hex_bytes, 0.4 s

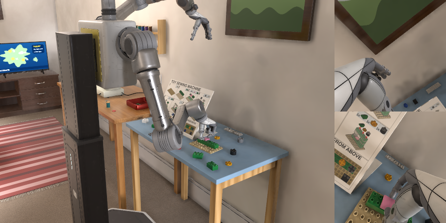R 207 649 1524, -3 100 5, 80 0 60, 14, tips 16 29 122, 18 70 124, 7 49 68, -11 46 61. L 190 132 1747, 0 100 0, -83 0 -56, 104, tips 9 10 133, 25 -112 135, 6 -113 135, -11 -113 131. Base. Camera 687, 0 31 95, 100 1 0

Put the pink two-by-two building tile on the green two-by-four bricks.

7FB7FE82B800800800FFF7FF87F7D181A78A7BF80080080080080080E800800800800800800000800800800800800800800800800800800800800800800
